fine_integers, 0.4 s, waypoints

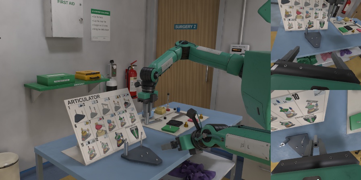R 600 -137 162, 0 -1 -100, -57 -82 1, 18. L 466 193 155, 50 -71 -50, -82 -57 -1, 110. Base. Camera 537 1056 540, 10 -97 -21, -99 -11 3
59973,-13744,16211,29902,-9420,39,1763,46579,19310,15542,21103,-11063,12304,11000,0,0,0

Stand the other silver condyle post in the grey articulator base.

61838,-6520,16011,29983,-9474,73,0,46581,19388,15566,21128,-11027,12293,11000,-10,-42,4
